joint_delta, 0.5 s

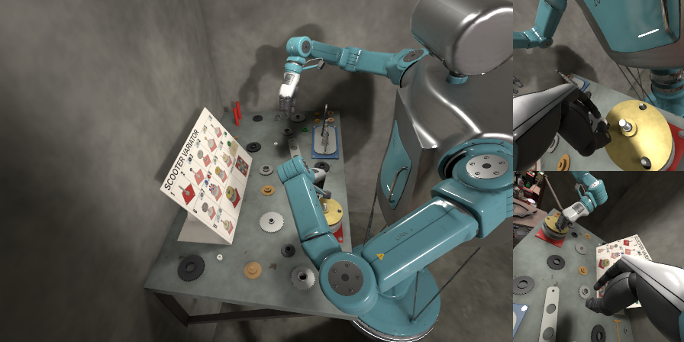R joints 68 60 -42 110 97 -81 -21, 459 -241 223, 0 0 -100, 42 91 0, 10, tips 15 29 125, 15 65 126, 6 43 74. L joints 73 38 -75 113 99 -69 -40, 352 57 99, -7 1 -100, 34 94 -1, 4, tips 19 -32 107, 18 -58 109, 6 -45 63. Torso joints 308. Base. Camera 373 621 757, 20 -70 -69, -98 -17 -12

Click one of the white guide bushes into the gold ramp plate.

R500500500500500500500501t500501500i500499500m500500500 L485497495483500503484496t500494497i501507496m500499500 B500500500
